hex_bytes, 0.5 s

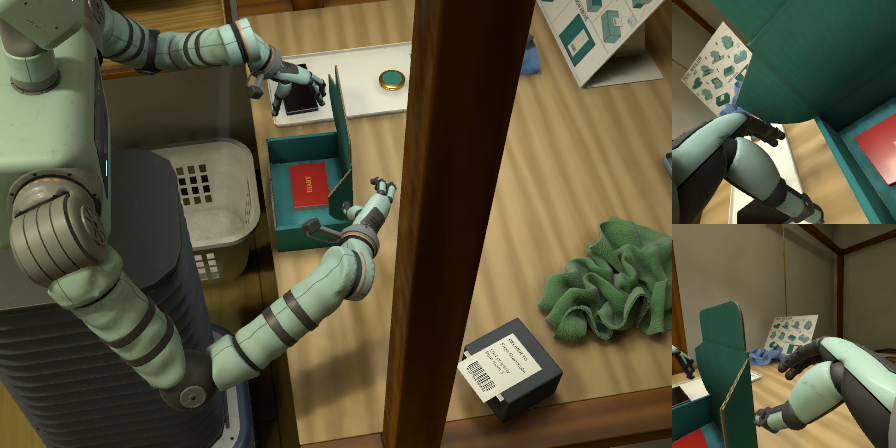R 31 1109 915, -24 53 82, 80 -36 47, 48, tips 13 9 105, 18 70 105, 4 70 105. L -88 1166 1191, 0 100 0, -94 0 -34, 81, tips 12 8 104, 18 -86 105, 3 -87 105. Base. Camera 2082, -1 79 61, 100 1 0

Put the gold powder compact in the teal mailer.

80080380480080080066B8008008008008008008008008004B43E488D8018065E7000800800800800800800800800800800800800
